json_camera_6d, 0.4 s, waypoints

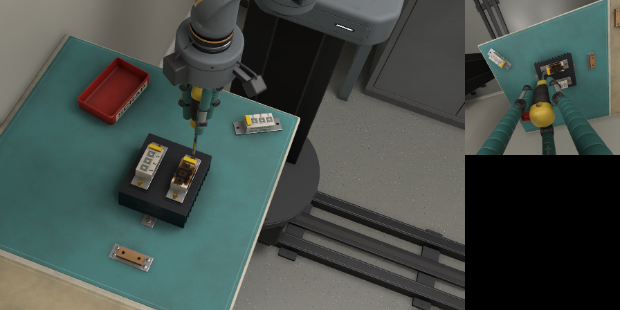R -58 -65 1086, -13 53 84, 11 85 -52, 28. Base. Camera 1915, 14 -54 -83
{"arm": {"position": [-0.058, -0.065, 1.086], "rotation": [0.985, -0.024, 0.169, 0.110, 0.846, -0.522], "gripper": 0.028}, "base": [0.000, 0.000, 0.000]}

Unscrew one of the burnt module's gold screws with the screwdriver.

{"arm": {"position": [-0.055, -0.065, 1.087], "rotation": [0.725, 0.628, -0.284, -0.676, 0.567, -0.470], "gripper": 0.020}, "base": [0.000, 0.000, 0.000]}
